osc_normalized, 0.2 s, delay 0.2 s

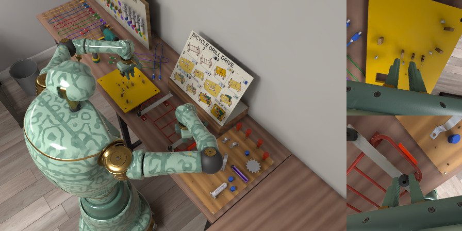R 411 -219 96, -1 0 -100, -58 -81 1, 20. L 472 261 110, 0 0 -100, -100 9 0, 18. Base. Camera -129 -698 1349, 39 40 -83, 72 -70 0

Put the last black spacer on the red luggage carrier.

[0.157, 0.253, 0.014, 0.000, 0.000, 0.000, 0.80, 0.000, 0.000, 0.000, 0.000, 0.000, 0.000, 0.67, 0.000, 0.000, 0.000]
